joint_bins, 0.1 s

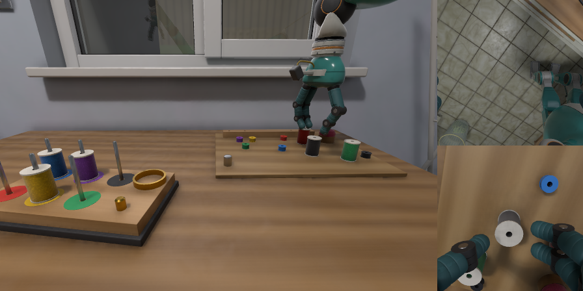R joints 94 110 -83 107 101 -71 30, 416 -490 85, 0 -1 -100, 98 -22 0, 38, tips 0 -28 145, 12 27 146, -12 27 147. L joints 29 142 20 77 -40 115 -74, 369 379 480, 0 0 -100, 0 -100 0, 126, tips 0 75 145, 12 -74 147, -12 -74 147. Torso joints 389. Base. Head -34 20. Camera 173 -52 195, 78 -53 -34, -56 -83 0

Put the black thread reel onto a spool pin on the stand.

128 128 128 127 128 128 127 78 128 128 128 128 128 128 128 128 128 128 128 128 128 128 128 128 255 128 128 128 128 128 128 128 128 128 128 128 128 128 128 128
